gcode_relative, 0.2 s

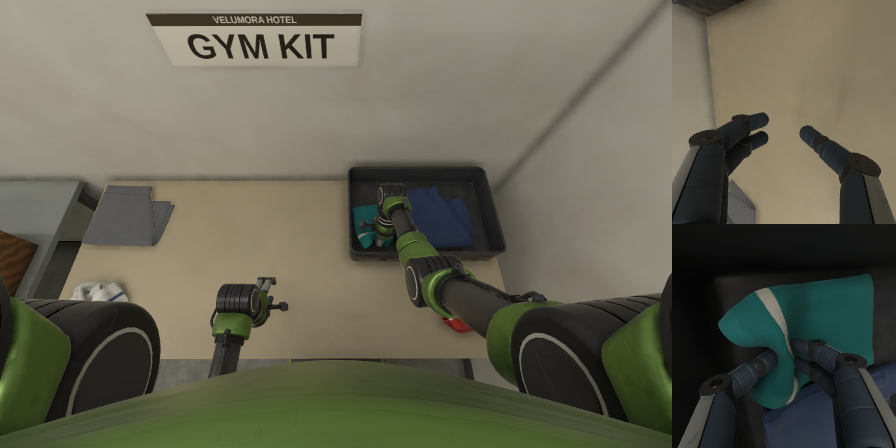R 526 -152 55, 20 8 -98, 98 0 20, 10, tips 0 -13 143, 12 14 145, -12 14 145. L 290 201 160, 57 -7 -82, -82 0 -57, 34, tips 0 26 145, 12 -25 147, -12 -24 147. Base. Head 0 64. Camera 94 0 1028, 44 0 -90, 0 -100 0

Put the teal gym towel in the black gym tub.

T1 G91 G1 X0.9 Y0.2 Z-3.6 A0.0 B0.4 C0.0 S0.0
T2 G91 G1 X0.0 Y0.0 Z0.0 A0.0 B0.0 C0.0 S33.3
